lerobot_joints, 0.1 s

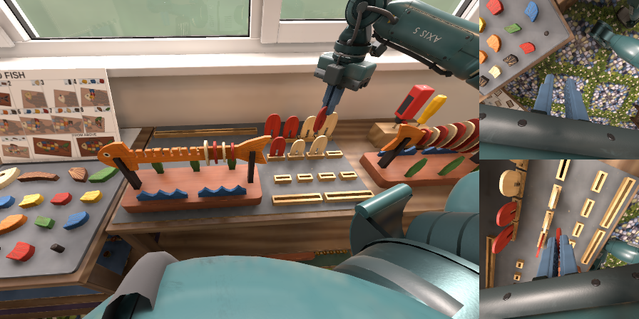R joints 123 77 -104 102 -80 106 -76, 398 -422 939, 1 -1 -100, -98 -20 0, 5. L joints 115 70 -83 117 113 -113 -15, 343 311 989, 1 1 -100, -92 -39 -1, 17. Torso joints 242. Base. Head -24 45. Camera 104 -33 1173, 65 -29 -71, -41 -91 0
{"right_j1.pos": 122.8, "right_j2.pos": 76.8, "right_j3.pos": -104.4, "right_j4.pos": 101.5, "right_j5.pos": -79.7, "right_j6.pos": 105.6, "right_j7.pos": -76.1, "right_grip.pos": 5, "left_j1.pos": 115.2, "left_j2.pos": 70.1, "left_j3.pos": -82.6, "left_j4.pos": 117.1, "left_j5.pos": 112.7, "left_j6.pos": -113.3, "left_j7.pos": -15.0, "left_grip.pos": 15, "t1.pos": 242.3, "forward.pos": 0.0, "left.pos": 0.0, "turn_left.pos": 0.0, "pan.pos": -24.0, "tilt.pos": 44.9}

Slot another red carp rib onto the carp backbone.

{"right_j1.pos": 121.8, "right_j2.pos": 70.3, "right_j3.pos": -101.7, "right_j4.pos": 103.4, "right_j5.pos": -75.4, "right_j6.pos": 105.4, "right_j7.pos": -75.9, "right_grip.pos": 5, "left_j1.pos": 115.2, "left_j2.pos": 70.1, "left_j3.pos": -82.5, "left_j4.pos": 117.1, "left_j5.pos": 112.7, "left_j6.pos": -113.3, "left_j7.pos": -15.0, "left_grip.pos": 15, "t1.pos": 242.4, "forward.pos": 0.0, "left.pos": 0.0, "turn_left.pos": 0.0, "pan.pos": -23.9, "tilt.pos": 44.9}
